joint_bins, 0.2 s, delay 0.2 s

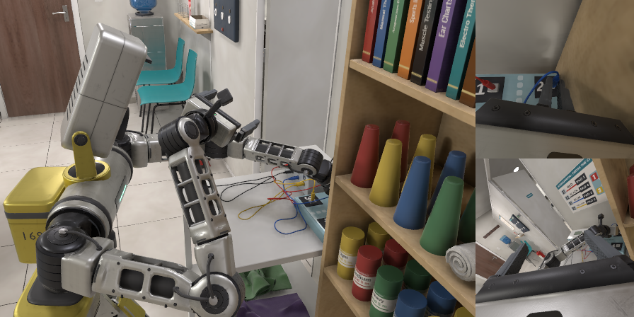R joints 81 16 -29 124 -119 74 59, 370 42 1301, 49 87 -7, 77 -47 -42, 110. L joints 85 24 -86 51 -126 45 42, 757 209 951, 79 0 -62, 1 -100 2, 11. Torso joints 359. Base. Camera 347 -863 1635, 3 89 -45, 100 -4 1

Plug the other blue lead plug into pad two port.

128 128 128 128 128 128 128 255 126 126 128 124 128 125 127 1 128 128 128 128
